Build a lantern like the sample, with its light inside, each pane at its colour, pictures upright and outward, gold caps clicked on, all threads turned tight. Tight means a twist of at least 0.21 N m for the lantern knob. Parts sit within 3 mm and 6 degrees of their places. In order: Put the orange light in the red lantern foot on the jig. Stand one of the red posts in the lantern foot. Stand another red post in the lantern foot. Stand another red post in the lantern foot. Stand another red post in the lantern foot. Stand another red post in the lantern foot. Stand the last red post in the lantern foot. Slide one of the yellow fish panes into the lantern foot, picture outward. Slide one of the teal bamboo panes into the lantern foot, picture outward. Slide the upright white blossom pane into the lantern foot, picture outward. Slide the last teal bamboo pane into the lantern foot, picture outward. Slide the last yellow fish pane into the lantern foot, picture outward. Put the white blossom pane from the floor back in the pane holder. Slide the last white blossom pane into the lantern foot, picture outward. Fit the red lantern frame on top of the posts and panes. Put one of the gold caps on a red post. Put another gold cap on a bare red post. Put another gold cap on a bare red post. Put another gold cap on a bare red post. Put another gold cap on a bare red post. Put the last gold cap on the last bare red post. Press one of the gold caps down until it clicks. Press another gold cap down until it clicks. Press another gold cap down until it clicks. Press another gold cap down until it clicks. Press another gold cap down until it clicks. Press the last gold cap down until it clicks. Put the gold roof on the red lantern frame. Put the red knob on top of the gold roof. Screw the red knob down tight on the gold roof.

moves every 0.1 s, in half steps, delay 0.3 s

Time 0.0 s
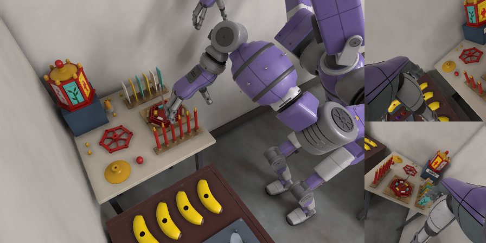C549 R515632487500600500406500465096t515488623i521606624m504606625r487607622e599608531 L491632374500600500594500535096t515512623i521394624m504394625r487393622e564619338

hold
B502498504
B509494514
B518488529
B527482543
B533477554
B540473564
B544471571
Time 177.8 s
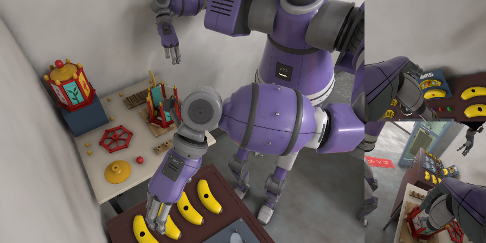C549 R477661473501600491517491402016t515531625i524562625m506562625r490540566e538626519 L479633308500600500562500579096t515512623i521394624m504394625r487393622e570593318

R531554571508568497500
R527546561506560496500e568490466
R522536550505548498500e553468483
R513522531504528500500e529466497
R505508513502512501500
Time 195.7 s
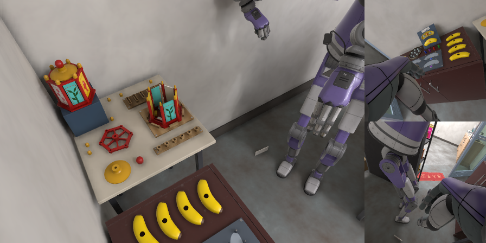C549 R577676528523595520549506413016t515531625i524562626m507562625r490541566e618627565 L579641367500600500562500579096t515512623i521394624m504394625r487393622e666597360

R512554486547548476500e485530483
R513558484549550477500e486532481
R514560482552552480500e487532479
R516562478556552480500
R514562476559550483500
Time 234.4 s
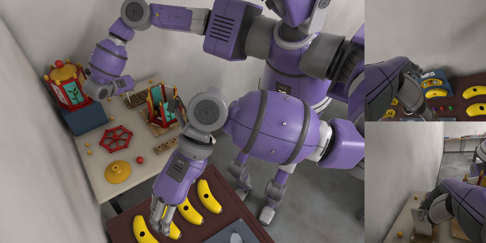C549 R419683462477579557589494545000t515541625i524554626m505554626r490540565e452602453 L481632307500600500562500578096t515512623i521394624m504394625r487393622e570600312

R501476498
R500484500r500501497
hold
hold
Rr500501498
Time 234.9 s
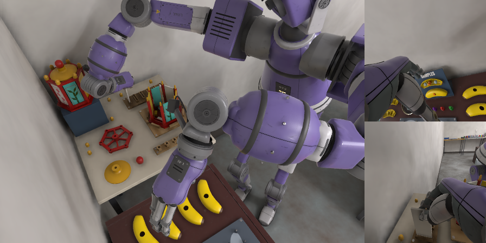C549 R419678462477579557589494545000t515542624i524554625m506554626r490541560e453599455 L481632307500600500562500578096t515512623i521394624m504394625r487393622e570600312

R500498500500502500500
R502486494497506503500
R505476487491510507500t507545470r500501499
R507478483486516514500
R507488483482522516500
R505494483482524518500
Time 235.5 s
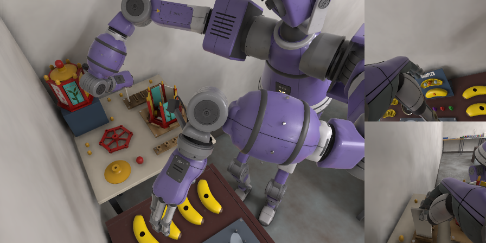C549 R419677461477579557590495543000t515542624i524554625m506554626r490542557e453598456 L481632307500600500562500578096t515512623i521394624m504394625r487393622e570600312

R506498481483526519500
R505500483487528516500
R502502484487530510500
R498502484487534505500
R498502484488534504500
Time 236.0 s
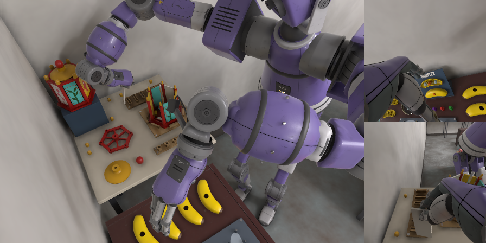C549 R421674456475583549596514524000t515542624i524554625m506554626r490543556e456596465 L481632307500600500562500578096t515512623i521394624m504394625r487393622e570600312

R498502484488534504500
R500504485488534504500
R500504485488534504500
R500504485490532504500
R498504484489532506500
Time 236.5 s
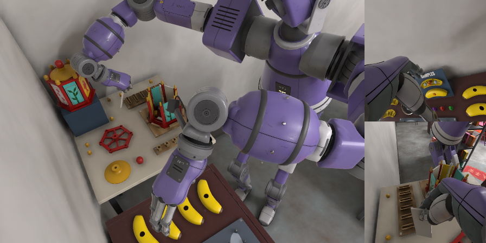C549 R421675452484588546597521492000t515542624i524554625m506554626r490543556e457599467 L481632307500600500562500578096t515512623i521394624m504394625r487393622e570600312

R500504485489534506500
R500504485489534506500
R500504485490534509500
R499504487490534509500e513514531
R501504487492534510500e514522534
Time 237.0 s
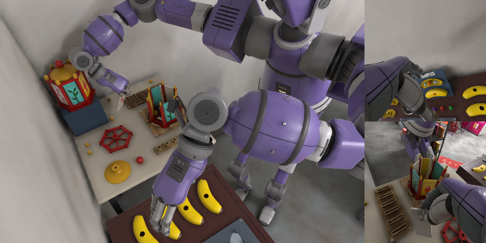C549 R422676447494592540589523460000t515542624i524554625m506554626r490543556e458602471 L481632307500600500562500578096t515512623i521394624m504394625r487393622e570600312

R502502484492534508500e515536537
R503500482491534505500
R504492480489534500500
R506488476487534495500
R508484475487530490500
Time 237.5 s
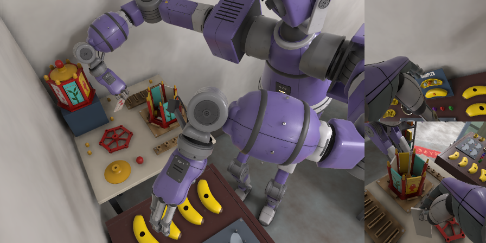C549 R422677443498594533569525433000t515542624i524554625m506554626r490543556e461608480 L481632307500600500562500578096t515512623i521394624m504394625r487393622e570600312

R509482473485532489500i494475486
R510482476485532489500
R509482478485530489500
R510482476484530491500
R510482476484532491500
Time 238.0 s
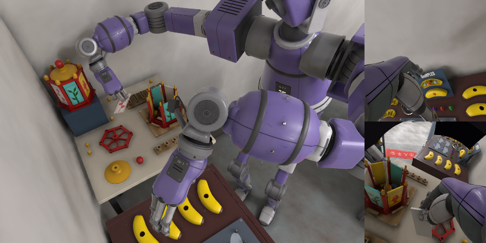C549 R424674436511597521546513412000t515542624i524554625m506554626r490543556e465623485 L481632307500600500562500578096t515512623i521394624m504394625r487393622e570600312

R514484478484532491500
R515488480487532490500
R520494484490532487500
R524500488495532485500
R528506490499530482500
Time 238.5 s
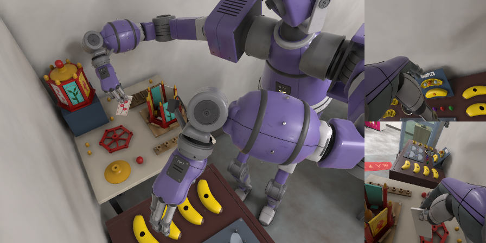C549 R427669429523597501519497402000t515542624i523554625m506554625r490543556e470636488 L481632307500600500562500578096t515512623i521394624m504394625r487393622e570600312

R530508491497530481500
R529508493497530481500
R529508493497532481500
R528508494495530481500
R531508493493530480500
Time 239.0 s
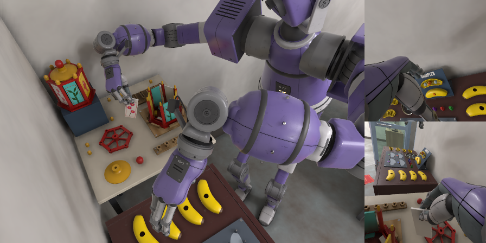C549 R434669425535593488489491401000t515542624i523554625m506554625r490543556e478646492 L481632307500600500562500578096t515512623i521394624m504394625r487393622e570600312

R531508493492530482500
R531510498494530482500
R534514508494528484500
R536518517493524486500t506544471
R533518525495514491500
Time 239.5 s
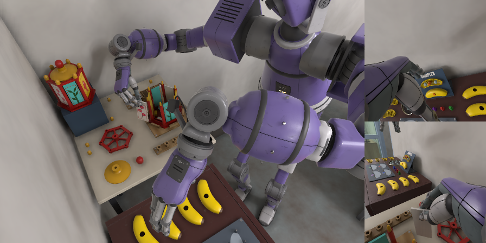C549 R443671423545585472459491409000t515542624i523554625m506554625r490543556e489655495 L481632307500600500562500578096t515512623i521394624m504394625r487393622e570600312

R525516528497506497500
R514510519
hold
hold
hold
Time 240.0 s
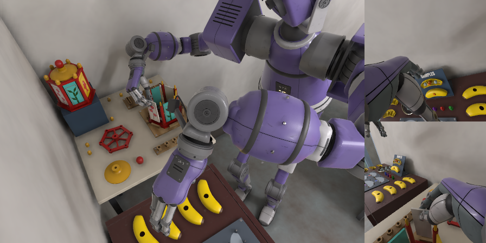C549 R452675427547579460443492418000t515542624i523554625m506554625r490543556e504663498 L481632307500600500562500578096t515512623i521394624m504394625r487393622e570600312

R498500504500498500500
R498502506498496499500
R497504507
R501506507
R505510509
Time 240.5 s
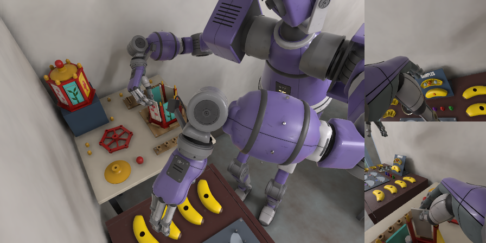C549 R452675428547579460444492418000t515542624i523554625m506554625r490543556e505663498 L481632307500600500562500578096t515512623i521394624m504394625r487393622e570600312

R505510509
R503510508
R502508505
R501504503
hold
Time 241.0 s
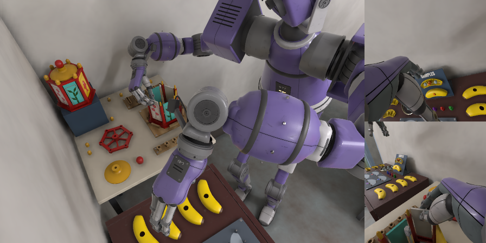C549 R453677430548578460445491417000t515542624i523554625m506554625r490543556e506663498 L481632307500600500562500578096t515512623i521394624m504394625r487393622e570600312

hold
R500502500
R500506500
R500510500
R500510500
R500510500
